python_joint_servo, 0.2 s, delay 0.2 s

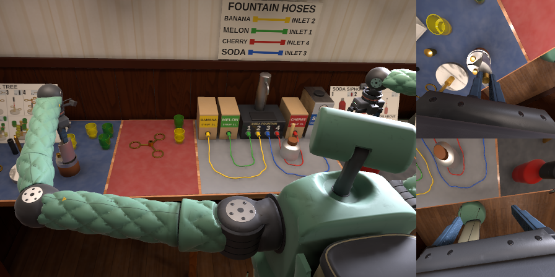R joints -4 119 16 132 119 -79 44, 510 -387 338, 0 0 -100, 0 -100 0, 110. L joints 87 79 -78 76 -93 98 -57, 711 831 209, -1 -1 -100, -81 -59 1, 16. Torso joints 665. Base. Camera -377 442 1020, 77 -17 -61, -17 -98 5
right.servo_j([-0.067, 2.079, 0.287, 2.296, 2.084, -1.380, 0.768])
right.gripper.move(0.110)
left.servo_j([1.512, 1.372, -1.361, 1.321, -1.615, 1.714, -0.993])
left.gripper.move(0.016)
torso.move(0.665)
base.move(0.000, 0.000, 0.000)

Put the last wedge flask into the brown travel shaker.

left.servo_j([1.480, 1.375, -1.368, 1.323, -1.612, 1.677, -0.995])
left.gripper.move(0.000)
